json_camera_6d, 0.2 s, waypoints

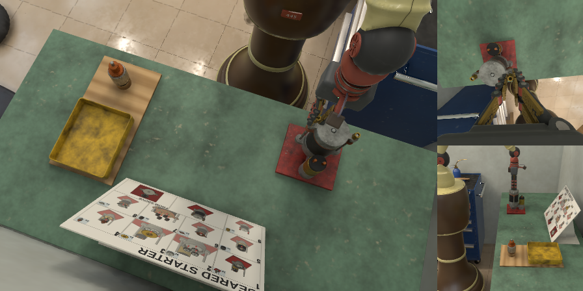R 232 -66 718, -2 28 96, -92 -38 9, 12. Base. Camera 1741, 1 -28 -96
{"arm": {"position": [0.232, -0.066, 0.718], "rotation": [-0.387, 0.883, -0.266, -0.922, -0.376, 0.094], "gripper": 0.012}, "base": [0.000, 0.000, 0.000]}

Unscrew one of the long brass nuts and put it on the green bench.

{"arm": {"position": [0.205, -0.065, 0.715], "rotation": [-0.434, 0.862, -0.260, -0.900, -0.422, 0.106], "gripper": 0.000}, "base": [0.000, 0.000, 0.000]}
